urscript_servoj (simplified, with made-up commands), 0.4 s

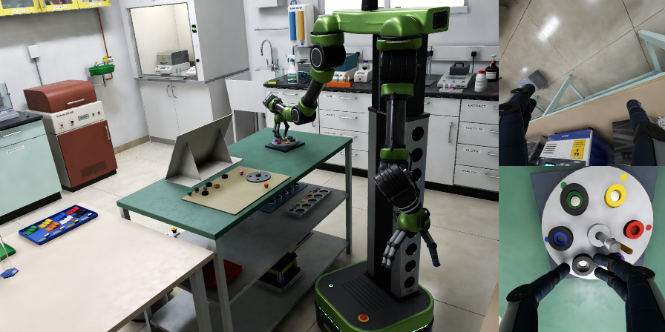R joints 87 30 67 -38 -85 -107, 43 -808 53, 0 1 -100, 94 34 0, 33, tips 0 -25 145, 12 24 146, -12 25 147. L joints 48 14 103 -37 -113 -69, 372 634 127, 25 28 -93, -95 23 -19, 126, tips 0 75 145, 12 -74 147, -12 -74 147. Torso joints 657. Base. Camera 1110 1389 848, -33 -87 -37, -92 39 -9
right: servoj([1.5187, 0.5228, 1.1684, -0.6687, -1.4840, -1.8744])
right: rq_move(189)
right: set_thumb([0.000, -0.025, 0.145])
right: set_index([0.012, 0.024, 0.146])
right: set_middle([-0.012, 0.025, 0.147])
left: servoj([0.8377, 0.2486, 1.7944, -0.6446, -1.9693, -1.2086])
left: rq_move(0)
left: set_thumb([0.000, 0.075, 0.145])
left: set_index([0.012, -0.074, 0.147])
left: set_middle([-0.012, -0.074, 0.147])
set_torso([0.657])
set_base([0.000, 0.000, 0.0000])

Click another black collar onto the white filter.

right: servoj([1.5297, 0.5206, 1.2070, -0.7117, -1.4795, -1.8946])
right: rq_move(187)
right: set_thumb([0.000, -0.026, 0.145])
